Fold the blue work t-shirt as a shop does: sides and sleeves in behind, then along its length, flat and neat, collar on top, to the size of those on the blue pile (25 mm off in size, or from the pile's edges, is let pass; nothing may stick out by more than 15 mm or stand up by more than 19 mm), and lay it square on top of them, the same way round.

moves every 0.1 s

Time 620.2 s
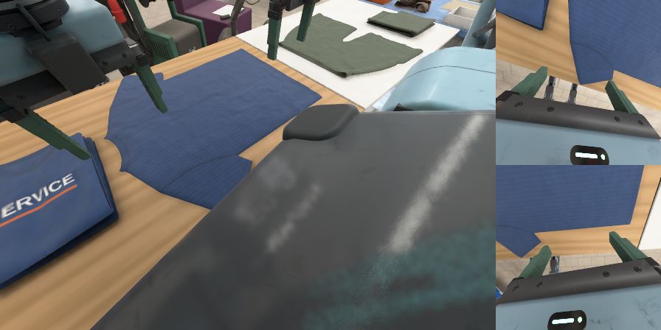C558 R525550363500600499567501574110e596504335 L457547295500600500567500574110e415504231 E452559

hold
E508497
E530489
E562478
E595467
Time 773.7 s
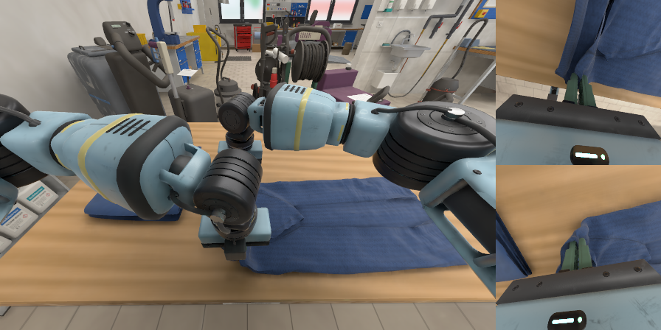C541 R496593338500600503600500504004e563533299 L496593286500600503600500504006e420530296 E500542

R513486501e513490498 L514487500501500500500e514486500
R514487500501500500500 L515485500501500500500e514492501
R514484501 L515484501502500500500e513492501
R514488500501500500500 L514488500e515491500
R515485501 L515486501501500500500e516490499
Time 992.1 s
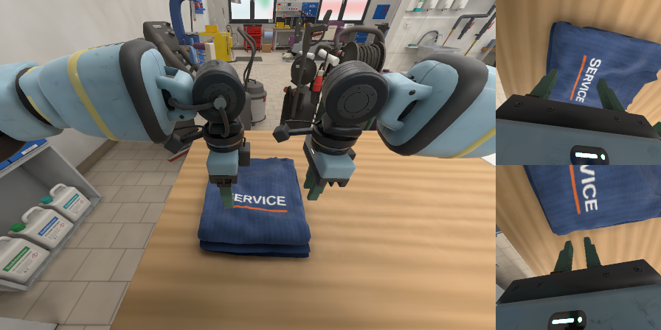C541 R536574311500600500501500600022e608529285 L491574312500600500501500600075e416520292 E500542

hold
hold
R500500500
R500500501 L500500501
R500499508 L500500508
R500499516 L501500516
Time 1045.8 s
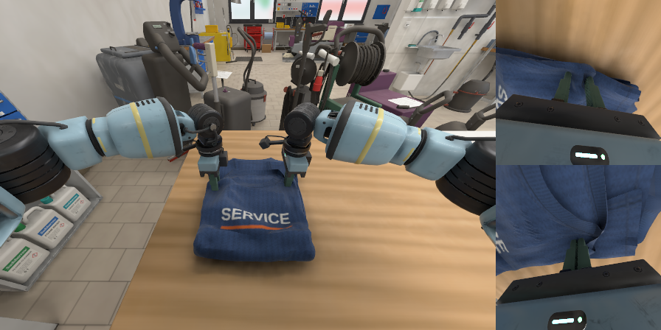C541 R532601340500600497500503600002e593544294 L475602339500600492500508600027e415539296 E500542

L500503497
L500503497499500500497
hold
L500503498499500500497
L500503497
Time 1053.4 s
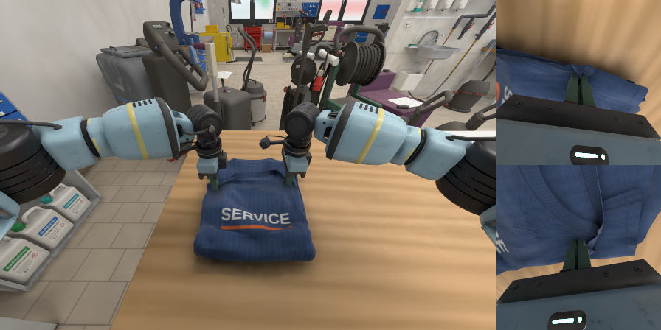C541 R532601340500600497500503600002e593544294 L475601337500600492500508600004e414538295 E500542

R501495501 L501494499
R501494501499501499500 L500493500
R500493501 L500493501
R499494501500500500500 L501493502
R500495502 L501494502
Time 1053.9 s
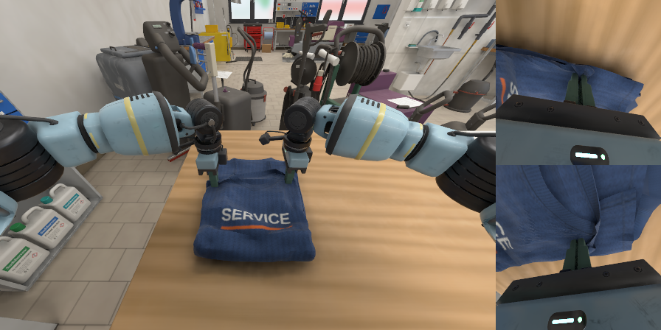C541 R532597340500600496501504600002e593543294 L476598337500600491500509600004e414537295 E500542

R501496502 L501495502
R500497503 L500497504
R500497504 L500497505501501500500
R500498505 L500498506
R500498506 L501498506502500500500
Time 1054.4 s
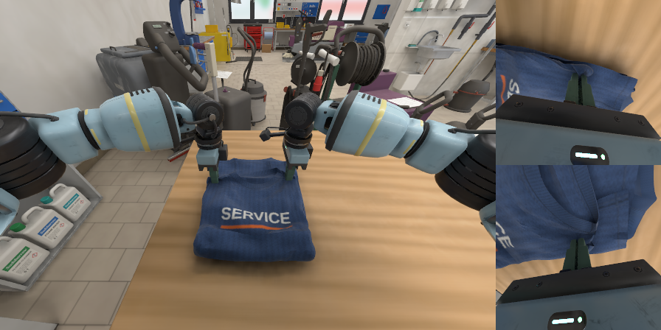C541 R532596342500600496501504600002e592542295 L476596339500600492501508600004e416536296 E500542

R501499508 L501498507
R501499508 L501498508
R501499509 L500499508501500500500
R500499509 L500500508502500500500
R500500508 L500500508
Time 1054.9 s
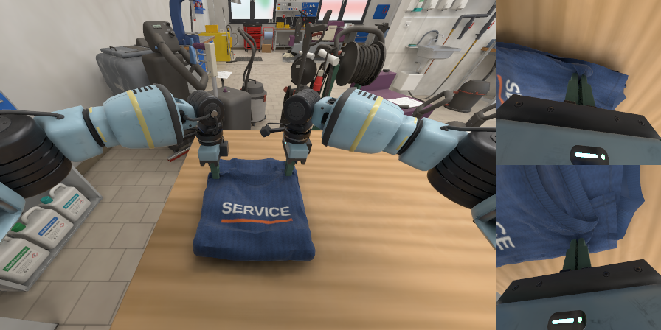C541 R532595347500600496501504600002e589542296 L476595343500600495501505600004e418536296 E500542

R501500508 L501500507501500500500
R501500508 L501500507
R500500506 L501500506501500500500
R500500503 L500500503
R500500501
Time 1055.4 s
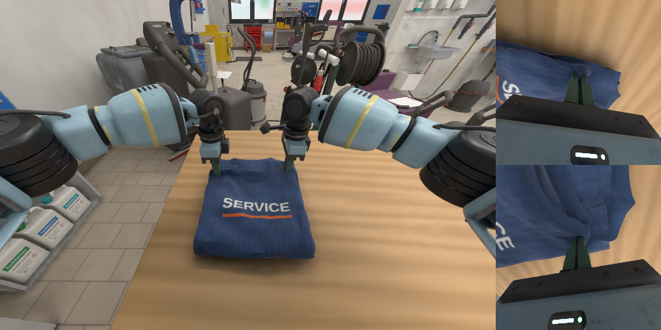C541 R533595350500600496501504600002e586542296 L477595347500600496501504600004e420536297 E500542

hold
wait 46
R500500502 L500500502
R500500503 L500499503
R500500504 L500499504
R500500505 L500499504
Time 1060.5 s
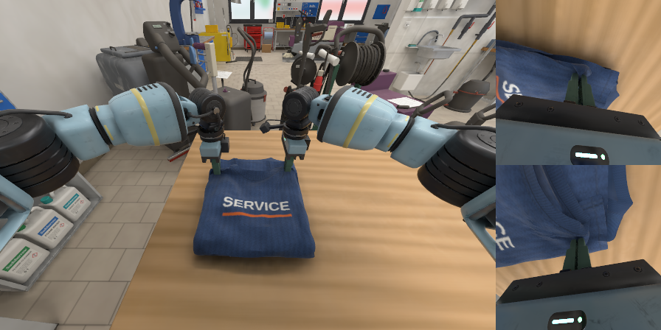C541 R533595351500600496501504600002e586542296 L477594348500600496501504600004e420536297 E500542

R500499505 L500500505
R500499505 L500500505
R500500506 L500500506
R501500506 L501500506
R501500506 L501500506
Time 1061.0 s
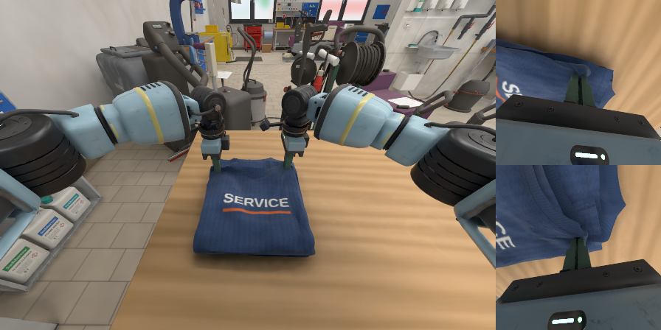C541 R533595354500600496501504600002e583542297 L477594351500600496501504600004e423536297 E500542

R501500506 L500500505
R500500506501500500500 L500500505
R500501506 L500500506
R500501505 L501501506
R501502505 L501502505
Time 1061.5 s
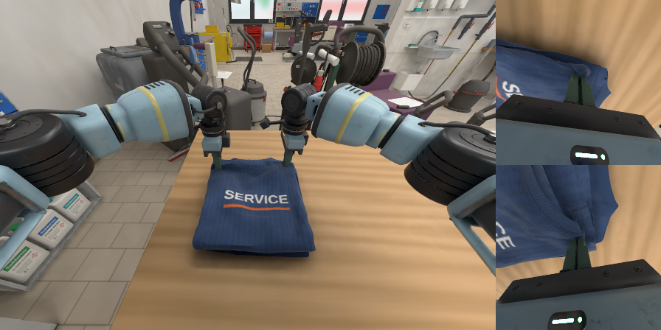C541 R533595357500600497501503600002e581542298 L477594353500600496501504600004e426537298 E500542

R501502505 L500502505
R501503504 L500502504
R500503504 L500502504
R500502503 L500502503
R500501502
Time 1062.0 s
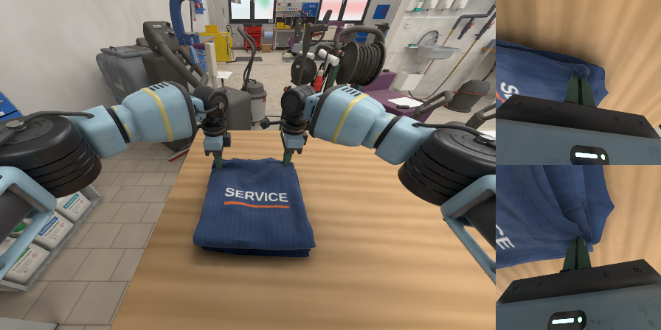C541 R533596359500600496501504600002e579543298 L477595356500600496501504600004e428538298 E500542

L500501501
hold
hold
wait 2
R500499500502500500500 L500498500503500500500
R500498500505500500500e510494498 L500497500506500500500
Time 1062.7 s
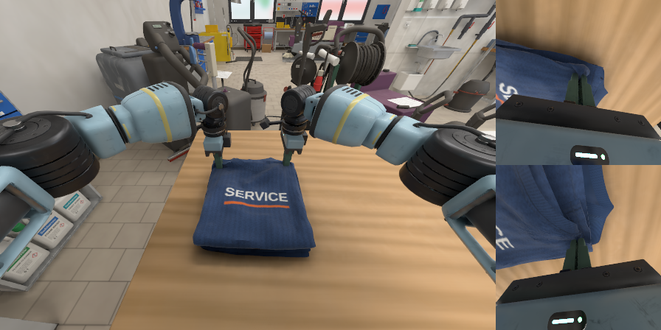C541 R533596359500600499501501600002e579543298 L477595356500600499501501600004e427538298 E500542

R501496499507500500500 L500496500507500500500
R500495499508500500500 L500496499507500500500
R500496499509500500500 L500495499508500500500
R500495499509500500500 L500494500509500499500
R500495498510500500500 L500494500510500499500
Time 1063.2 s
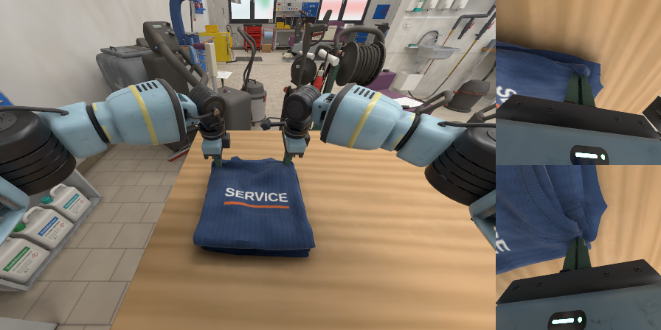C541 R533594359500599515501485599002e587540296 L477593355501599514501486599004e420535297 E500542

R500495499510500500500 L500495500511500500500
R500495499511500500500 L501495499512500500500
R500495499511500500500 L500495500512500500500
R500495499512500500500 L500495500512500500500
R500495499512500500500 L500495500512500500500
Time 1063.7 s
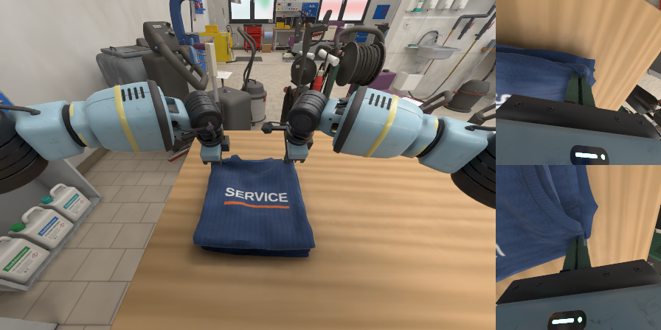C541 R533591358500593536501464593002e595539293 L477590355501593536501464593004e413532294 E500542

R499496499512500500500 L500496500513500500500e491493496
R500496500512500499500 L500496501513500500500
R500496500513500499500e510496495 L500495500512500500500
R500495500512500500500 L500495500512500500500
R500496499511500500500 L500496500512500500500
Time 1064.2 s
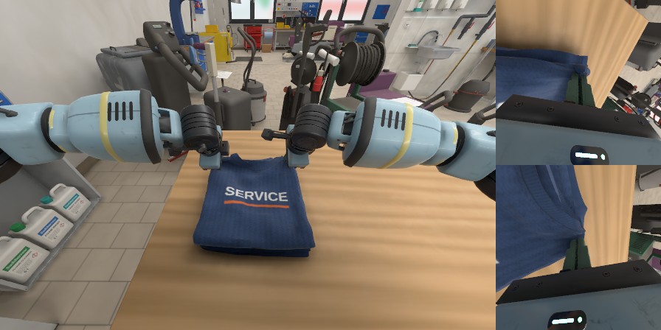C541 R533588358501583556501444583002e601538291 L477588355501583556501444583004e408529292 E500542

R500497499510500500500 L500497501511500500500
R500498500510500500500 L500497501510499500500
R500497500509500500500 L500498500509499500500
R500497500508499500500 L500498500508500500500
R500498500506499500500 L500498500507500500500
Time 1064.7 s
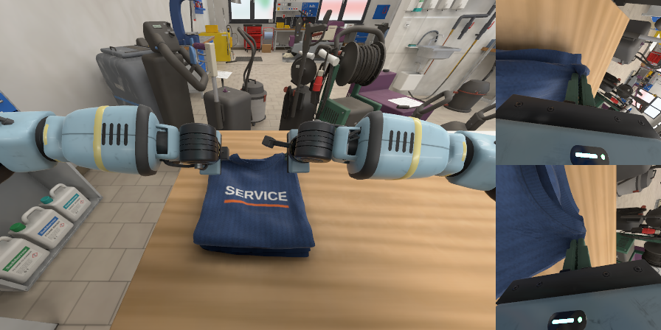C541 R533587358500572569500431572002e604539289 L477586355501572569500431572004e406530291 E500542

R500499500504500500500
hold
hold
hold
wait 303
R500502498499500500500 L499503499
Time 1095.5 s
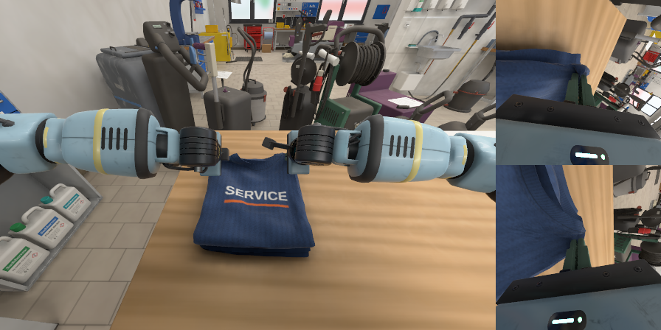C541 R533587358500571571500429571002e604540289 L477586355501571571500429571004e406530291 E500542

R500505496498500500500 L499505497499501501500
R500507495497500500500 L500506495498501501500
R500507495497500500500 L500506495497500500500
R500506495496500500500 L500507495496500500500
R500506494496500500500 L500507494495500500500
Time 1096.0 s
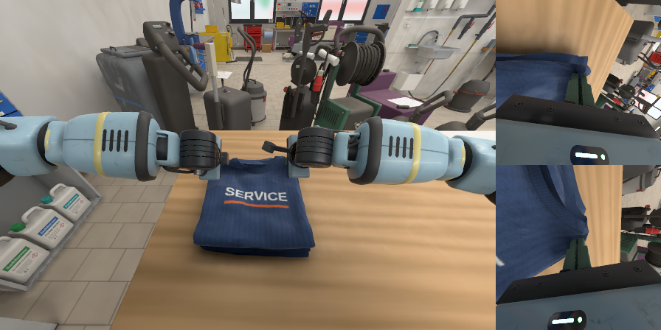C541 R533590355500575566500434575002e605541289 L477590352500574567501433574004e405531291 E500542

R500507494495500500500 L500507494495500500500
R500507495494500500500 L500507494494500500500e501498501
R500506495493500500500 L500507495493500500500e502498501
R500506495493500500500 L500506495493500500500e501499501
R500506495493500500500 L500507495493500500500e501501501
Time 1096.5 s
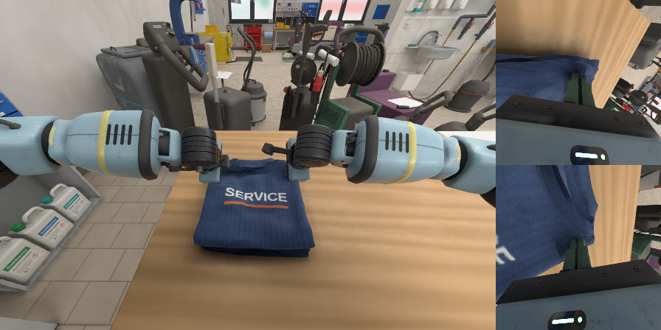C541 R533594352500582557500443582002e604541289 L477594349500582558501442582004e406531292 E500542

R500505496493501500500 L500506496493500500500
R500505496493500500500 L500506496492500500500
R500505497492500500500 L500505497492500500500
R500505497492500500500 L500504497492500500500
R500505497493500500500 L500504497493500500500
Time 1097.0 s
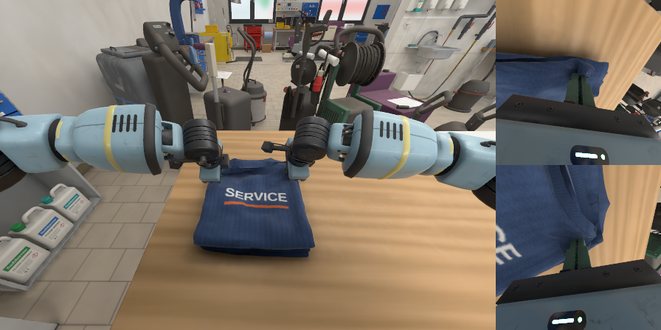C541 R533597350501589545501455589002e602542290 L477597348500589545501455589004e407532292 E500542

R500504498493500500500 L500504498493500500500
R500503499493500500500 L500504498493500500500
R500503499493500500500 L500504499493500500500
R500503499494500500500 L500504498493500500500
R500503499495500500500 L499503499494500501500
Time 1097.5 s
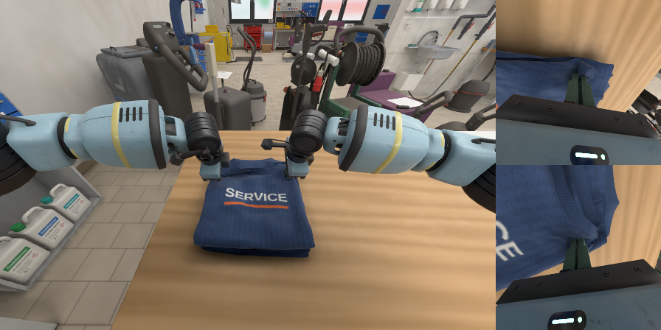C541 R533598349500594534501466594002e600542291 L477598347500594534501466594004e409533293 E500542

R500503499495500500500 L500502499495500501500
hold
L500501500
L499501500
hold
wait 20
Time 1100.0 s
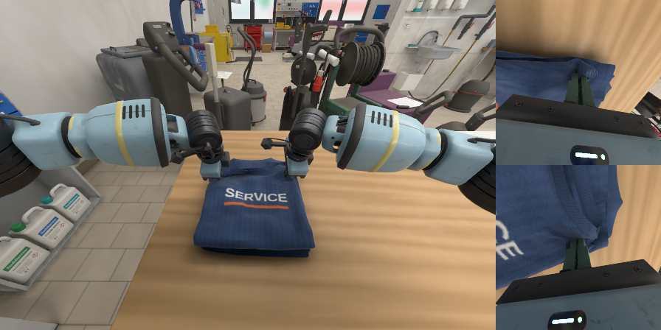C541 R533599349500595531501469595002e599542292 L477599347500595531501469595004e410534294 E500542

R500501500498500500500 L500501500498500500500
R501501500496500500500 L500501500495500500500
R501501501494500500500 L500501500494500500500
R500501501493500500500 L500501500493500500500
R500501501493500500500e493497503 L500502500492500500500
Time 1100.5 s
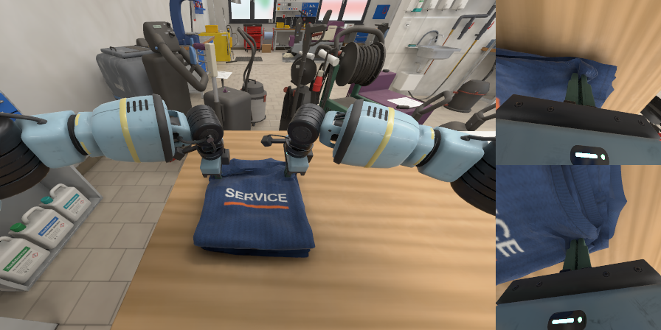C541 R533599349500598522501478598002e597542293 L477599347500597522501478597004e412534294 E500542

R500501501493500500500 L499502500492500500500
R500500501492500500500 L499501500492500500500
R500501500491500500500 L500501500491500500500
R500502500492500500500 L500503500491500500500
R501502501493500500500 L500503500492500500500
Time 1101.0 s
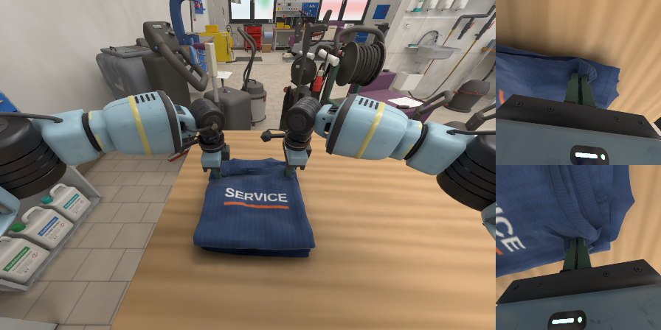C541 R533599350500600507501493600002e592542294 L477599347500600507501493600004e416536296 E500542

R500503501493500500500 L500503500493500500500
R500504500493500500500 L500504500493500500500
R500504500494500500500 L500505500494500500500
R500503500496500500500 L500505500495500500500
hold
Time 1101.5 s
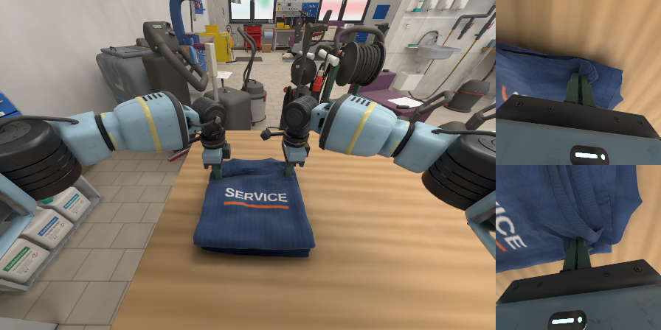C541 R533600350500600497501503600002e588543296 L477600347501600496501504600004e420538297 E500542

hold
hold
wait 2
R501502508500500499531 L499503508500500501540
R501502515 L499503515500500501540
R500503512 L499503514500500500540
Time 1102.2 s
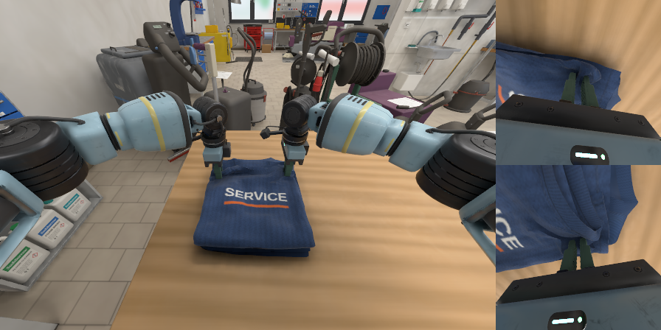C541 R533600353500600497500503600015e585543297 L477600350500600496501504600019e423539298 E500542

L499502509
R500501500500500500500 L500501504
hold
hold
hold
hold
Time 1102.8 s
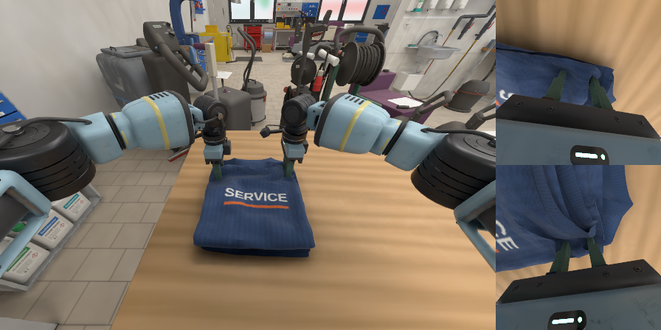C541 R533600354500600496501504600032e584544297 L477601352501600496501504600045e425539298 E500542

R500495501 L499495500
R500488501 L499488501
R500483501 L500483501
R500482500 L501481500
R499482500500500501500e501489499 L501481500500499500500
